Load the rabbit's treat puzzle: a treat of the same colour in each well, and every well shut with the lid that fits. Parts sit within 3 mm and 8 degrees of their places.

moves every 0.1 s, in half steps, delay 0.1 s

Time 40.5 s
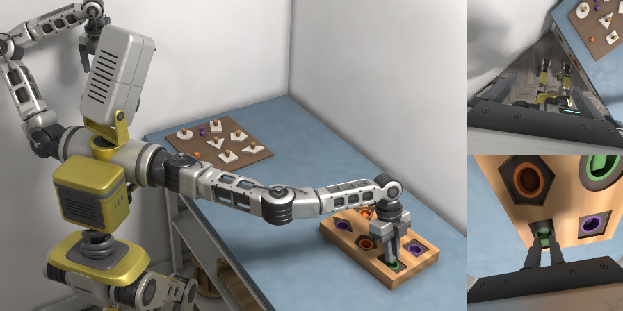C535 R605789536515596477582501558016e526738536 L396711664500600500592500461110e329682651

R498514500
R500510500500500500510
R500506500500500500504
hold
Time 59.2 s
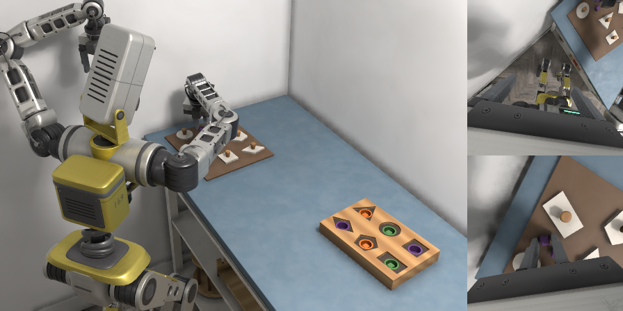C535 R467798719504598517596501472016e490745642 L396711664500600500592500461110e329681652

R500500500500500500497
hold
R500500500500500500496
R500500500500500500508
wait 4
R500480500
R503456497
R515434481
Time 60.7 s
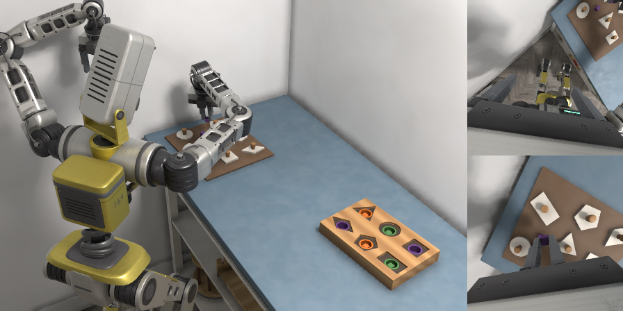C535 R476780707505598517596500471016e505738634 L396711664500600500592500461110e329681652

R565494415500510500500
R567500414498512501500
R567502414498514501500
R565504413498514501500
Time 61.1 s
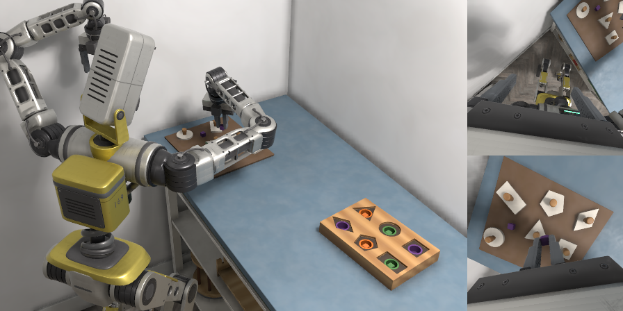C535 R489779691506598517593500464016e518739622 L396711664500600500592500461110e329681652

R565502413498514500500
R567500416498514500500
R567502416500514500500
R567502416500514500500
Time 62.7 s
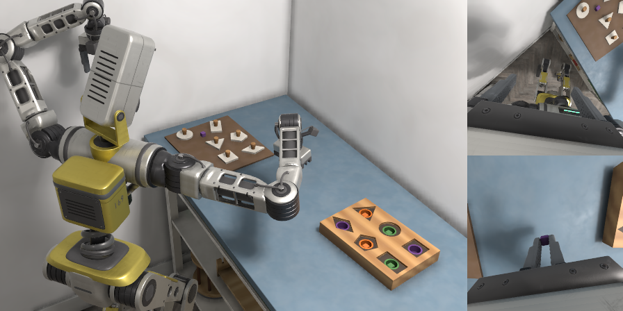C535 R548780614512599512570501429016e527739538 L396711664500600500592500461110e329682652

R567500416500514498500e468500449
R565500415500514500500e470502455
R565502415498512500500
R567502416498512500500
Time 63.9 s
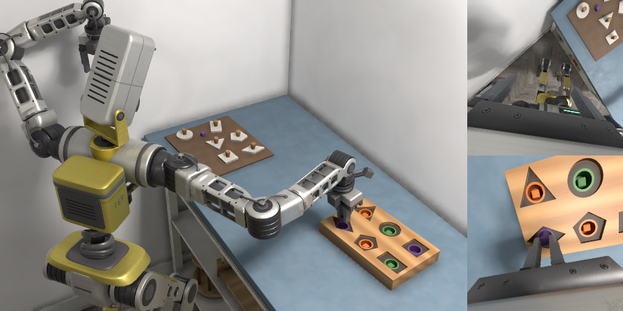C535 R578787576514598510558500419016e516738523 L396711664500600500592500461110e329682652

hold
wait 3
R498506500
R496512499500502500500
R498518500
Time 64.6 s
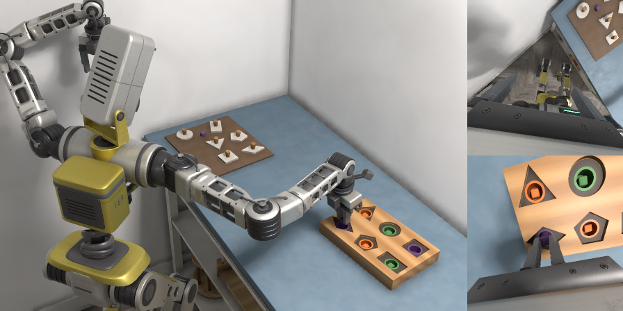C535 R578788576514598510558500419016e516739523 L396711664500600500592500461110e329682652

R500518500
R500516500
R500510500500500500510
R500504500500500500504
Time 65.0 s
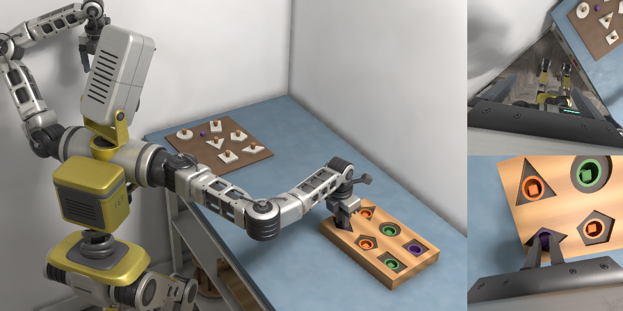C535 R577791576514598510557500418016e515739522 L396711664500600500592500461110e329682652

R500502500
hold
hold
hold
R500480500
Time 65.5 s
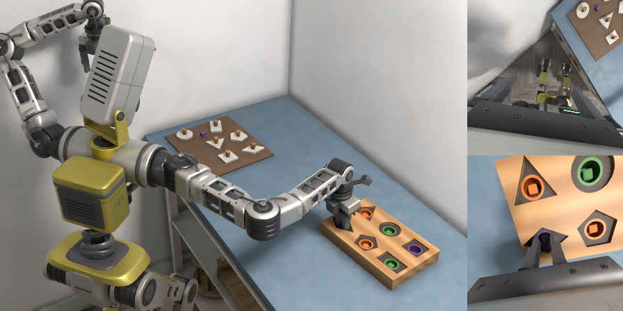C535 R577792576514598510557500418020e515739522 L396711664500600500592500461110e329682652

R497458505
R479446526
R461448550500498500500
R446464569500494500500e513504514
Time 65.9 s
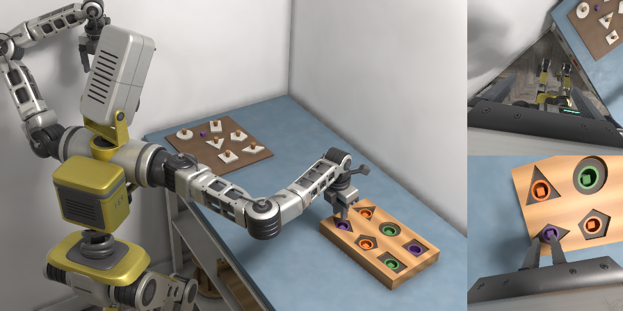C535 R573782581515598510558500418020e516738523 L396711664500600500592500461110e329682652

R439482579502488499500e515508516
R435494585505478497500e515504516
R435498585505470495505e516502518
R433500586506468493500e519502523
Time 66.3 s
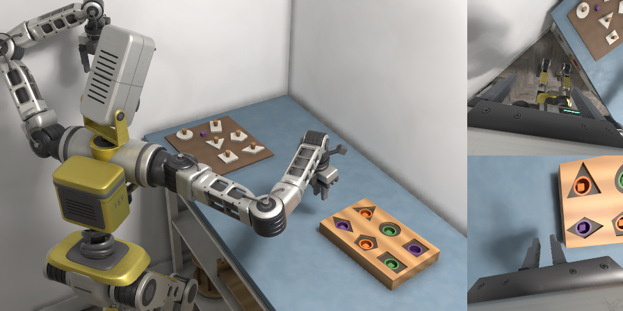C535 R559779599515598515569500428020e520739527 L396711664500600500592500461110e329681652

R433502586508466494500e522506528
R435500587509466496500e524504535
R435498587509466496500
R433500586509464496500
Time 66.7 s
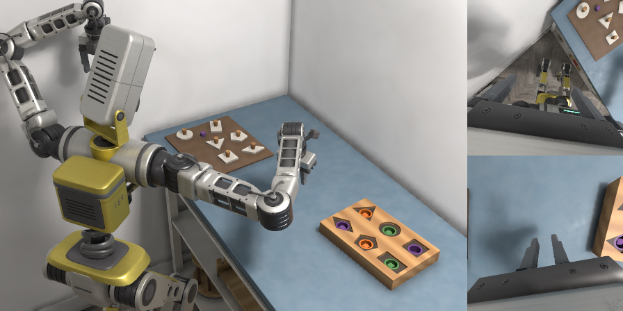C535 R544779618515596524585500448025e525739535 L396711664500600500592500461110e329682652

R431500586509464496500
R431500586509466496500
R433498586509466496500
R432498588511466499500
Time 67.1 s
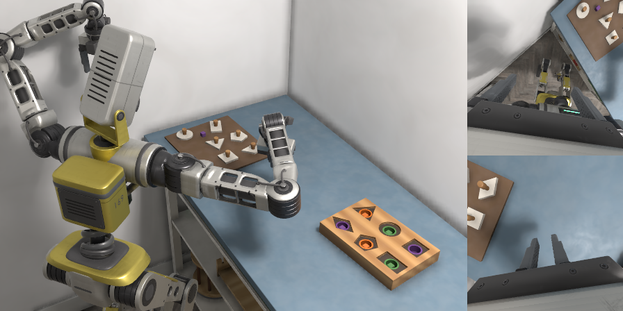C535 R531779635510594533595500469025e530739544 L396711664500600500592500461110e329682652

R431498586511466499500
R431500586511466499500
R431500586510466501500
R431498586510466501500e509502585
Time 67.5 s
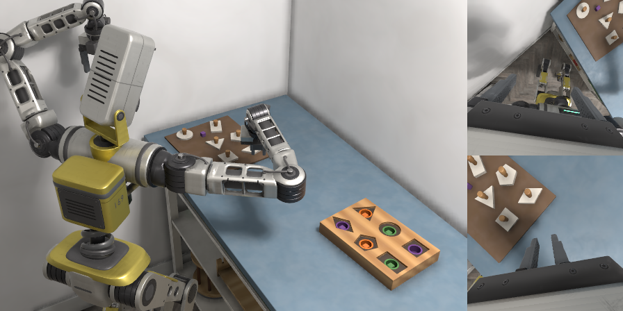C535 R514779656500591542600500498025e536741565 L396711664500600500592500461110e329682652

R429498585510464501500e506500584
R429498583510464501500
R429500583510466502500
R429498583510466502500
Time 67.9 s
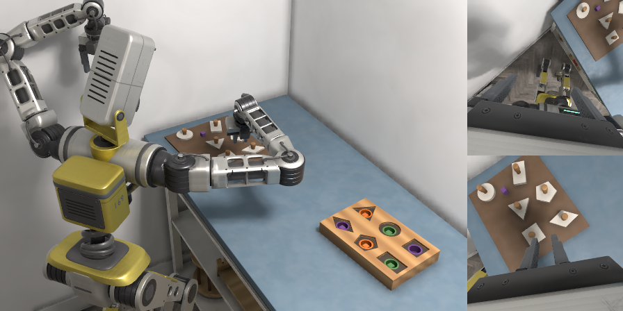C535 R499779675488587547597500525025e535742585 L396711664500600500592500462110e329682652

R429498583509466504500
R429498583509466504500
R428500583511466505500
R430502581509470504500e463508581
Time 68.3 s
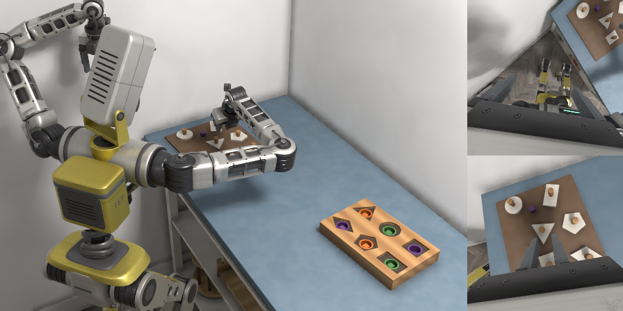C535 R485778691474584547588501547025e532744599 L396711664500600500592500461110e329682652

R432508580507474504500e457504580
R439518571505482503500
R450528558503490503500
R472530536502496500500
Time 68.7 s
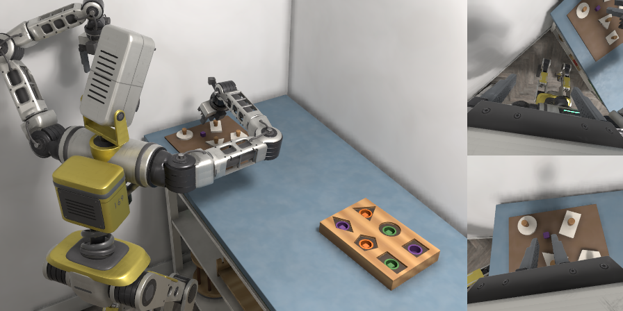C535 R469782709463581546579501562025e520746619 L396711664500600500592500461110e329682652

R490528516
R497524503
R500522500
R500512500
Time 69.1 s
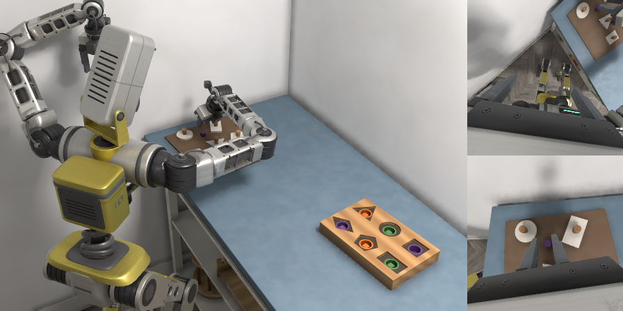C535 R468788711463581546578500562025e519749621 L396711664500600500592500461110e329682652

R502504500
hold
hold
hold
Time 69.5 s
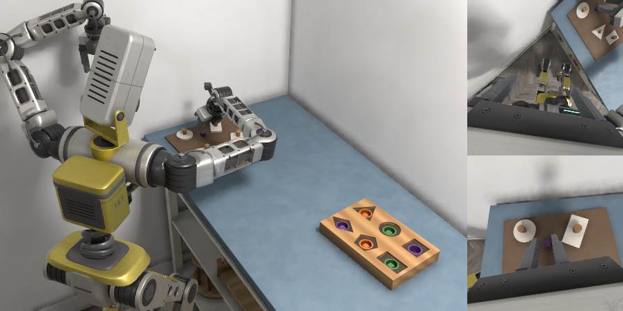C535 R468788711463581546578500562025e519749621 L396711664500600500592500461110e329682652

R500514498
R500528498
R500532498500502500500
R500528498
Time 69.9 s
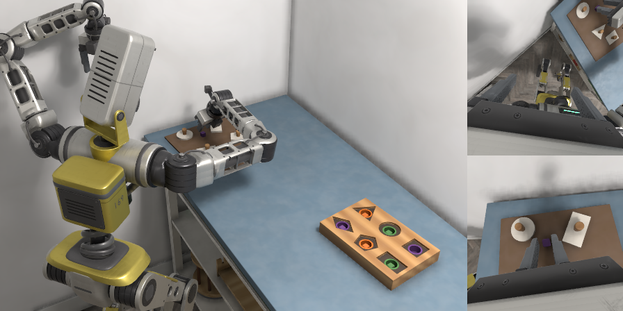C535 R468792711464581546579500562025e519751621 L396711664500600500592500461110e329682652

R500524498
R500520500
R500512500
hold
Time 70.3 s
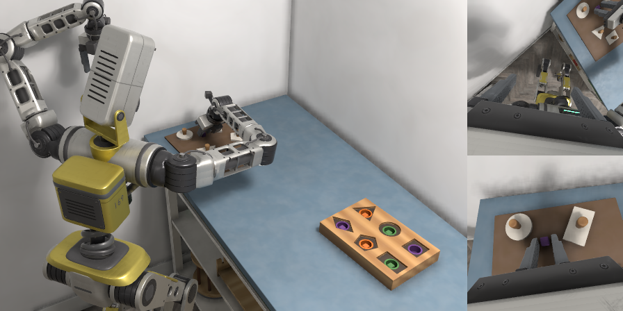C535 R468797711464581546579500561025e519753620 L396711664500600500592500461110e329682652

R500500500
R500500500500500500490
hold
hold
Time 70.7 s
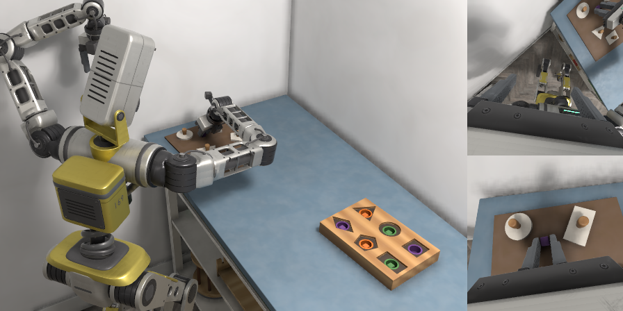C535 R468797711464581546579500561016e519753620 L396711664500600500592500461110e329682652

R500500500500500500497
hold
hold
R500500500500500500496
R500500500500500500508
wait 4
R500478500
R505454497
R517434482
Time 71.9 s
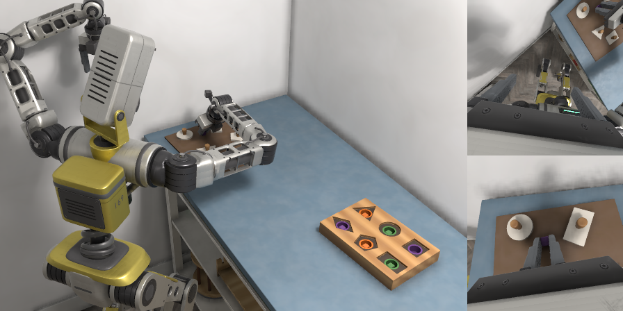C535 R468792710464581546579500561016e519751620 L396711664500600500592500461110e329682652

R534428463
R553440445500502500500
R565462432500504500500
R572484425500510502500
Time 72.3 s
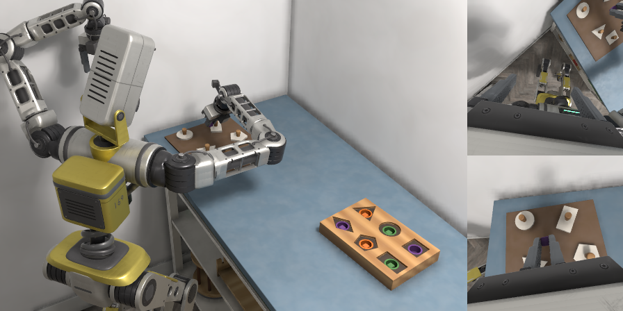C535 R477781701465581547580500560016e525747613 L396711664500600500592500461110e329682652

R575496424498514501500
R577500423498520500500
R577500425500524500500
R577500425500526500500
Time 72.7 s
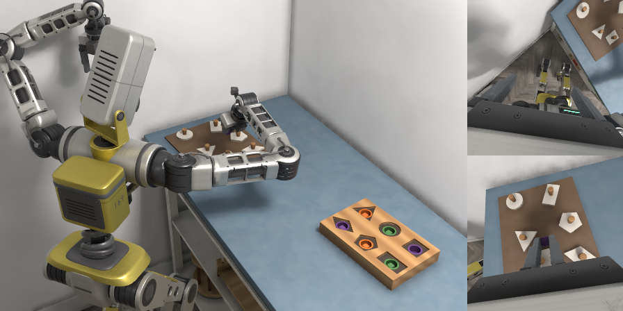C535 R496779682472581552588500547016e535745586 L396711664500600500592500461110e329682652

R579502423498528500500
R579500423498528500500
R577500425500526500500
R577500425500526500500
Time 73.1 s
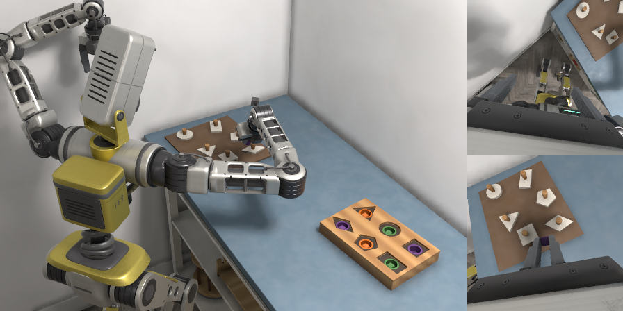C535 R513779665483581557596500528016e535743564 L396711664500600500592500461110e329682652

R579500423500526500500
R579502423500528500500
R579500423498528500500
R578500421498526500500
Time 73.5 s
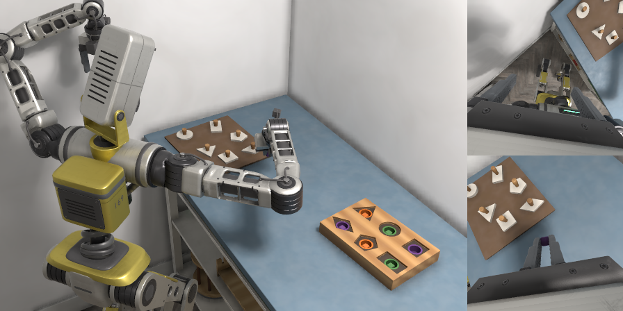C535 R530779648495581559600500507016e530739544 L396711664500600500592500461110e329682652

R578500421500526500500e466492432
R579500423500528500500e464494439
R579500423500528500500e464494446
R578502421500528500500e464488454
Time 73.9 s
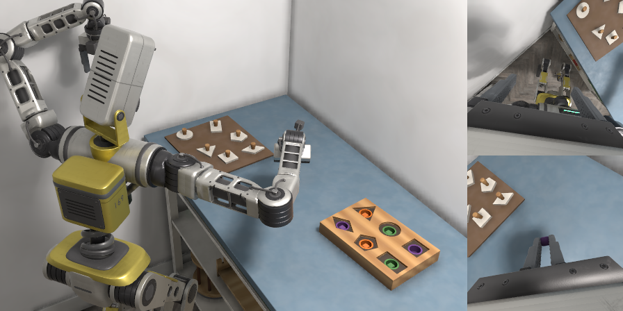C535 R548779631507581558599500487016e522736530 L396711664500600500592500461110e329682652

R578500421500526500500e467494459
R578500421498526500500
R580500421498528500500
R580502421500528500500
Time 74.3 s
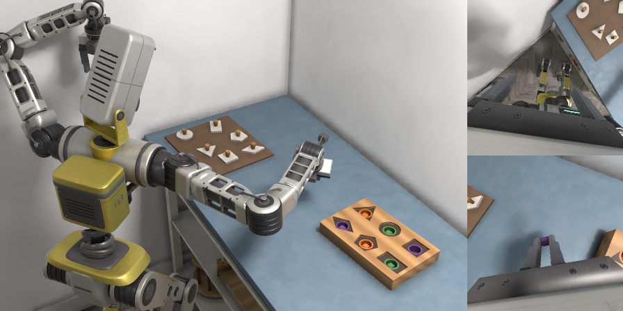C535 R563779615518581556595500469016e517735524 L396711664500600500592500461110e329681652

R578500421500528500500
R578500419500528500500
R578500421500526500500e492506492
R578500419499526498500
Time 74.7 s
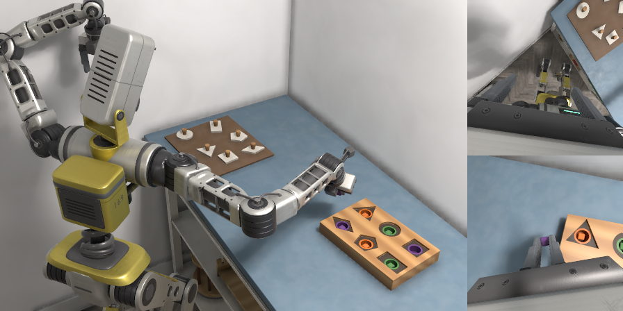C535 R580779598529581551587501450016e513734520 L396711664500600500592500462110e329681652

R578500421499528498500
R578500419500528500500
R578500421500528500500
R578500419498528500500e518508517
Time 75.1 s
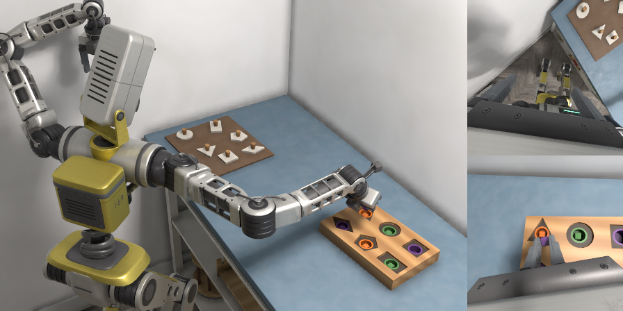C535 R599779578540581543573501432016e513735520 L396711664500600500592500461110e329682652

R576500418498526500500
R576502420500522498500
R575504422500518498500
R567510430500512500500
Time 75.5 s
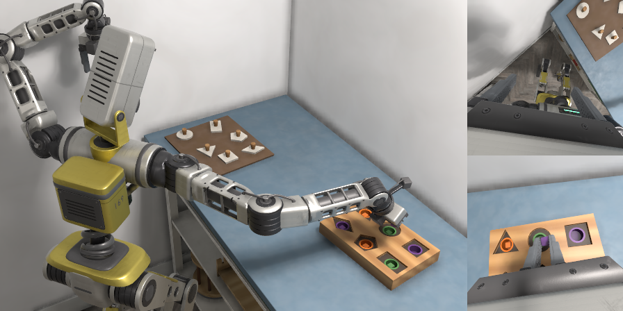C535 R614780562546581537562501421016e517736524 L396711664500600500592500461110e330682651

R558514440498508500500
R539518460
R521522481
R508522492
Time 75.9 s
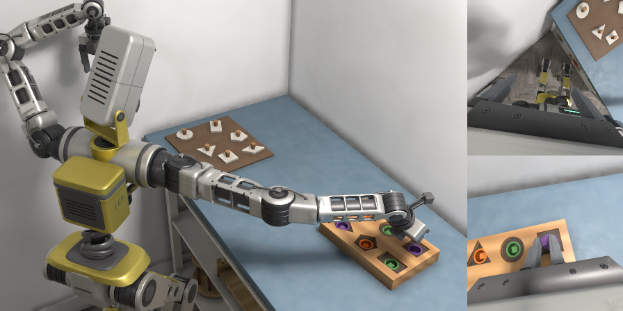C535 R625784551548581534558500418016e527739537 L396711664500600500592500461110e330682651

R503522497
R500514500
hold
hold
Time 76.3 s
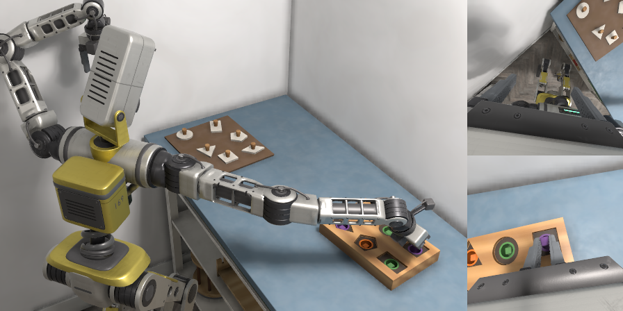C535 R625787550548581534558500418016e527740538 L396711664500600500592500461110e330682651

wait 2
R500506500
R500512500
R500516502
R500516502
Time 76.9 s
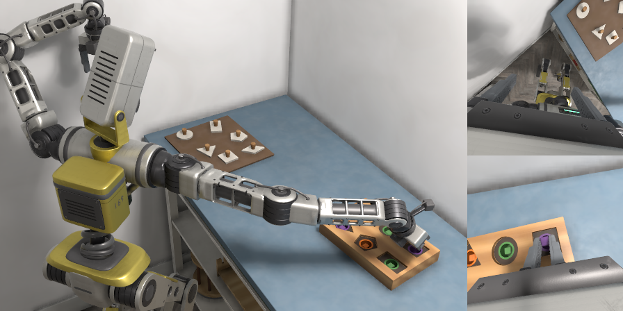C535 R625788550548581534558500418016e527740538 L396711664500600500592500461110e330682651

R500514500
R500510500500500500510
R500504500500500500504
hold
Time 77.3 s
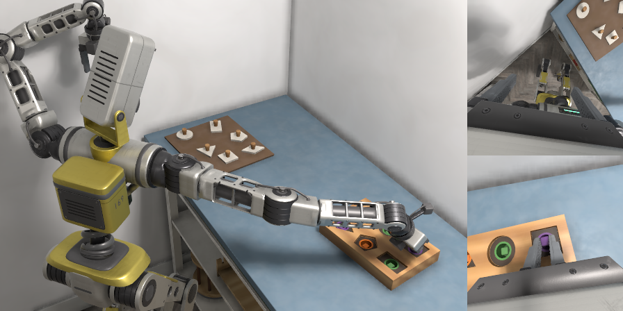C535 R625791550548581534558500418026e527741538 L396711664500600500592500461110e330682651

hold
hold
hold
R500480500
R497458503
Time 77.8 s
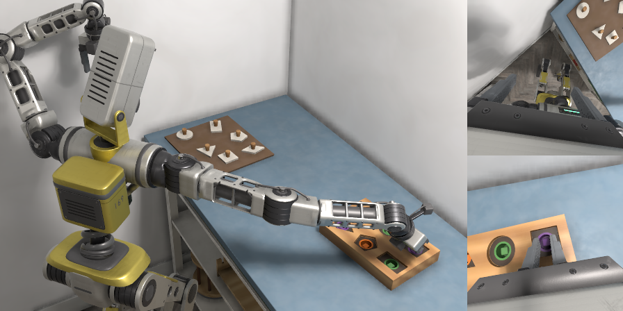C535 R625789551548581534558500418020e527740538 L396711664500600500592500461110e330682651

R482450522
R464448546e468486447
R448460567500496500500e466486448
R438480581500492502500
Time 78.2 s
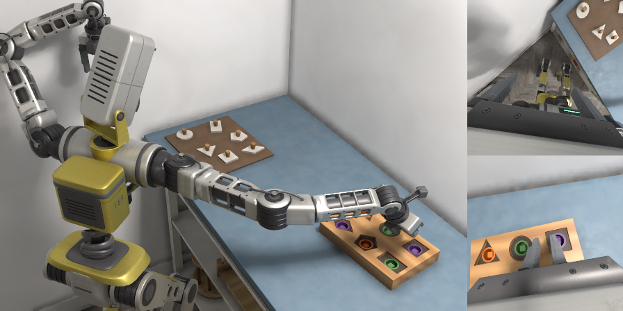C535 R618779559548581534558500419020e521737529 L396711664500600500592500461110e329682652

R434496589499482504500
R432500590499472506500
R432502590497466505500
R433502586495464505513
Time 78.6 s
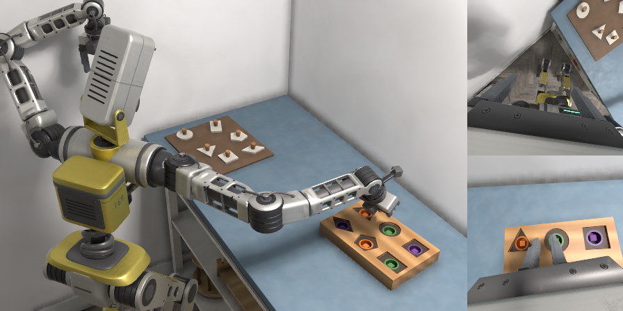C535 R605778576540583539570500428020e518735525 L396711664500600500592500461110e329682652

R433502584494462507500e506506508
R434502582494462507500e511508513
R434502582495462505500e516506518
R434502582493462504500
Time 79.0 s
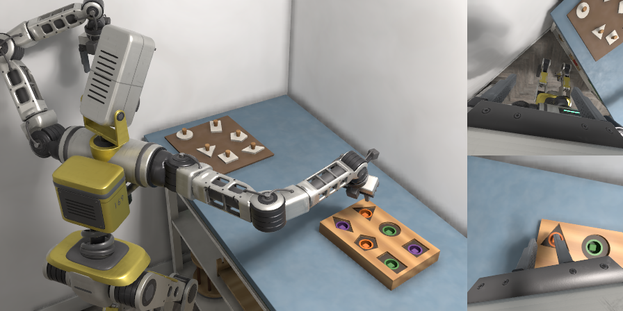C535 R589779597523586544589500454033e520735527 L396711664500600500592500462110e329682652

R434500580493462502500
R435502578493464502500
R436500581493464502500
R436500581493464502500
